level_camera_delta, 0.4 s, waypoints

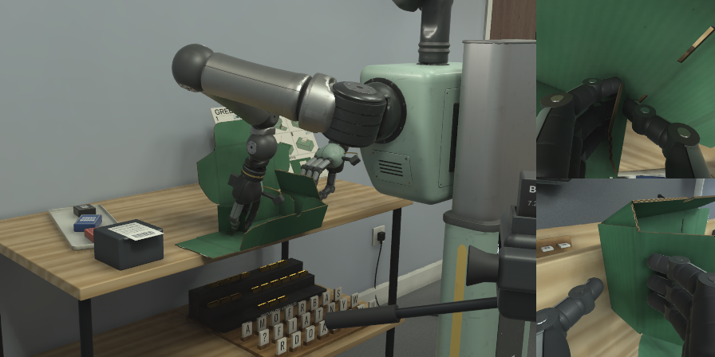R 132 457 1841, -46 76 -46, -53 -65 -55, 44, tips 0 -32 145, 23 30 146, 0 30 146, -23 30 146. L -77 516 1711, -28 94 22, -37 11 -92, 0, tips 0 5 143, 23 -12 145, 0 -10 146, -23 -8 147. Base. Camera 1302, 0 22 97, 100 -1 0

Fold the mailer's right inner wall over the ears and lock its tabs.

R481514481506500494501t500500500i500501500m500501500r500502501 L501514496498500500500t500485492i500500502m500513495r500513494 B500500500
